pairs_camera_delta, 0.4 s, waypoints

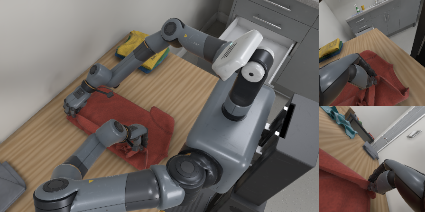R -371 34 1199, -37 58 73, -63 42 -65, 0, tips 14 39 124, 24 52 125, 6 52 127, -13 47 121. L -67 159 1099, 13 70 70, -51 65 -56, 0, tips 16 -38 124, 24 -52 125, 6 -49 124, -13 -47 121. Base. Camera 1864, 4 -55 -83

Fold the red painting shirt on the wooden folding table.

R: position x=+2 y=+0 z=+10 rotation rx=-1.5 ry=-1.1 rz=+0.2 thumb thumb_x=+9 thumb_y=+44 thumb_z=-25 index index_x=-2 index_y=-25 index_z=-13 middle middle_x=+0 middle_y=-17 middle_z=-10 ring ring_x=+0 ring_y=+1 ring_z=-1 | L: position x=+8 y=+3 z=+26 rotation rx=+0.2 ry=+0.0 rz=+0.0 thumb thumb_x=+7 thumb_y=-42 thumb_z=-24 index index_x=-2 index_y=+26 index_z=-14 middle middle_x=+0 middle_y=+13 middle_z=-7 ring ring_x=-1 ring_y=-1 ring_z=+0 | base forward=+0 left=+0 turn_left=+0.0
